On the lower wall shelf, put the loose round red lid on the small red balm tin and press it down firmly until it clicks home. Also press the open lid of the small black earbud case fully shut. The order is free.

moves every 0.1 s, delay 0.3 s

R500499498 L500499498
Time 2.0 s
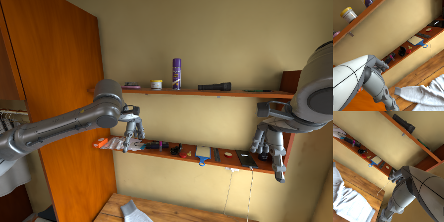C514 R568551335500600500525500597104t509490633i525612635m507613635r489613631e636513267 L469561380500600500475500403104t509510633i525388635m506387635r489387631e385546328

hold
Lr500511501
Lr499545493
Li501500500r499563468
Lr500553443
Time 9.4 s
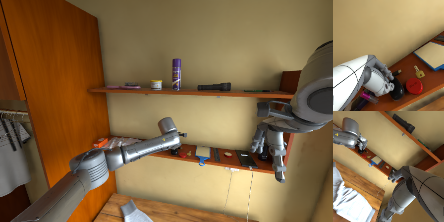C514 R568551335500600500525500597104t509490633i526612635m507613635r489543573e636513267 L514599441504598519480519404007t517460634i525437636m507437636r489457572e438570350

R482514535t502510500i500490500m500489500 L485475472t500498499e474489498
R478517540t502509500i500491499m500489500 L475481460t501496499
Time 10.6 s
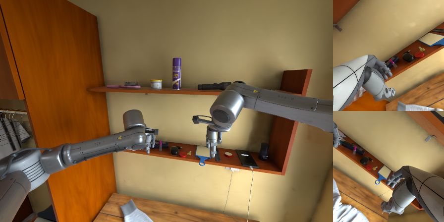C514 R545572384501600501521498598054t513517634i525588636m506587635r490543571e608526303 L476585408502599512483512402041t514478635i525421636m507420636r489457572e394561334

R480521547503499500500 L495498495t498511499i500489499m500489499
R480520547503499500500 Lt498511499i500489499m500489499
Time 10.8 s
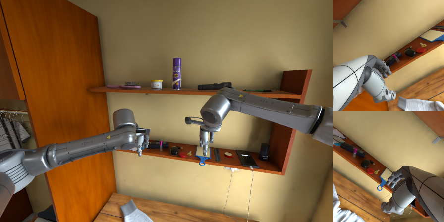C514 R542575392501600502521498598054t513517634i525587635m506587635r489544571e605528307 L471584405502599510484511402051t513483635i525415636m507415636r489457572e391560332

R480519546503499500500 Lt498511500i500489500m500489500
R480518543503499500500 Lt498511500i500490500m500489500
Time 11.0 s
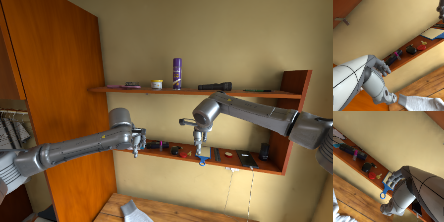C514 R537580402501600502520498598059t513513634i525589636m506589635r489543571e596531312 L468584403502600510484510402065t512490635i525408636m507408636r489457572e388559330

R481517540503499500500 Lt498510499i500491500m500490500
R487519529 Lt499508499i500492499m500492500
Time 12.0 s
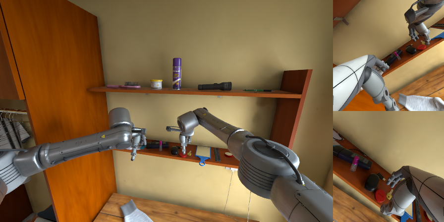C514 R526596429501600505518495598059t512513634i525589636m506589635r489543571e558547321 L468584403501600509484509402104t509511633i526388635m507388635r489457572e387559330

R502498495 L502499498
R502498494
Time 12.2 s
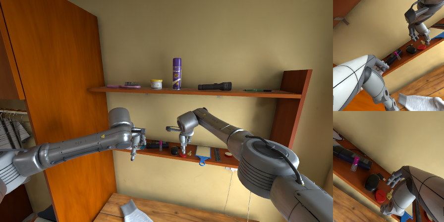C514 R526596429501600505518495598059t512513634i525589636m506589635r489543571e558547321 L468584403502600509484509402104t509511633i526388635m507388635r489457572e388559330

R502498494
hold
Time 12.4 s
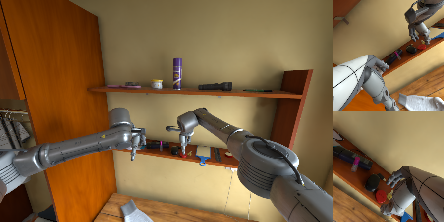C514 R526596429501600505518495598059t512513634i525589636m506589635r489543571e559546321 L468584403502600509484509402104t509511633i526388635m507388635r489457572e388559330

hold
hold
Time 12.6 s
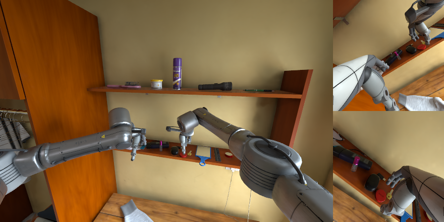C514 R526596428501600505518495598059t512513634i525589636m506589635r489543571e560546321 L468584403502600509484509402104t509511633i526388635m507388635r489457572e388559330

hold
hold
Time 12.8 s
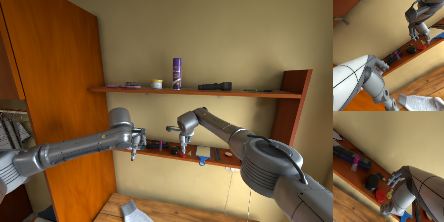C514 R526596428501600505518495598059t512513634i525589636m506589635r489543571e560546321 L468584403502600509484509402104t509511633i526388635m507388635r489457572e388559330

hold
hold
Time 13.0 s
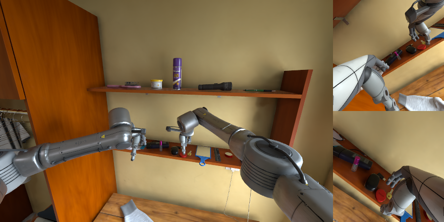C514 R526596428501600505518495598059t512513634i525589636m506589635r489543571e560546321 L468584403502600509484509402104t509511633i526388635m507388635r489457572e388559330

hold
R502499497
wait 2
R501498496
hold
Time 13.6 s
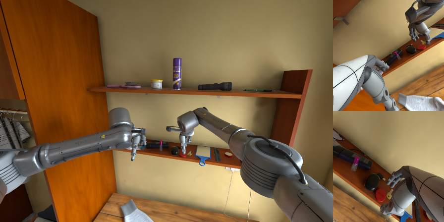C514 R526596428501600505518495598059t512513634i525589636m506589635r489543571e560546321 L468584403502600509484509402104t509511633i526388635m507388635r489457572e388559330

R501500497t500498500i500501500m500502500
R501508499i500502500
R500515501
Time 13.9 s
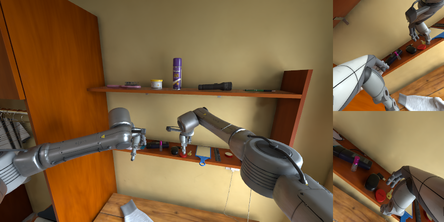C514 R526596428501600505518495598059t512513634i525589636m506589635r489543571e560546321 L468584403502600509484509402104t509511633i526388635m507388635r489457572e388559330

R500516501
R500513499
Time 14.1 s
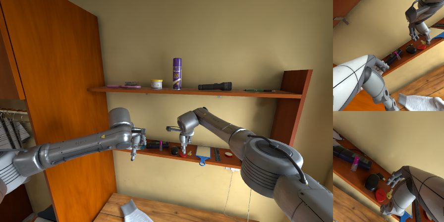C514 R526596428501600505518495598060t512513634i525589636m506589635r489543571e560546321 L468584403502600509484509402104t509511633i526388635m507388635r489457572e388559330

R501511497
R501510496
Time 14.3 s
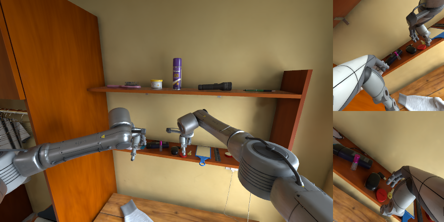C514 R526599429501600505518495598063t512512634i525590636m506590635r489543571e558548321 L468584403502600509484509402104t509511633i526388635m507388635r489457572e388559330

R502509496
R502509496
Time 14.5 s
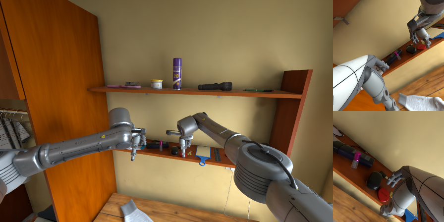C514 R526602430501600505518495598063t512511634i525590636m506591635r489543571e556550321 L468584403502600509484509402104t509511633i526388635m507388635r489457572e388559329

hold
R501501496
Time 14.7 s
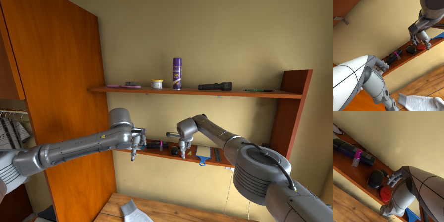C514 R525605430501600505518495598063t512511634i525591636m506591635r489543571e556552321 L468584403502600509484509402104t509511633i526388635m507388635r489457572e388559330

L501499499
Rm501500501
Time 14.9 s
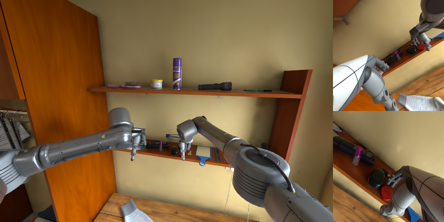C514 R526607430501600505518495598063t512511634i525590636m506591635r489543571e556553321 L468584403502600509484509402104t509511633i526388635m507388635r489457572e388559330

hold
R501500496
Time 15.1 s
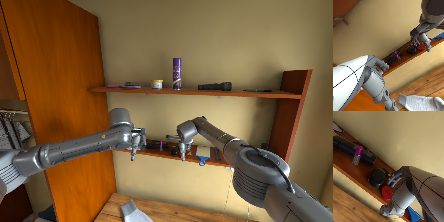C514 R526607430501600506518494598063t512511634i525590635m506591635r489543571e556553322 L468584403502600509484509402104t509511633i526388635m507388635r489457572e388559330

R501499495t500502501i500498500m500499501
Rt501505500i500495500m500495500
hold
Rt501504500i500495500
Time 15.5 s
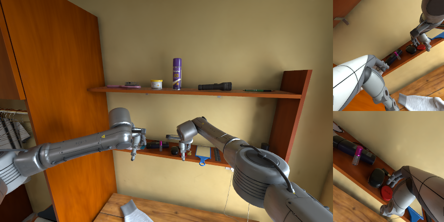C514 R526607430501600506518494598063t512511634i525591636m507590635r489543571e556553322 L468584403502600509484509402104t509511633i526388635m507388635r489457572e388559330

Rt501504500i500495500m500495500
Ri500495500m500495500
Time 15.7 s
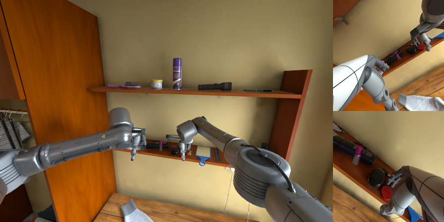C514 R526607430501600506518494598057t513514634i525587636m507589635r489543571e556553321 L468584403502600509484509402104t509511633i526388635m507388635r489457572e388559330

Rt501504500i500495500m500495500
Rt501503500i500494500m500495500
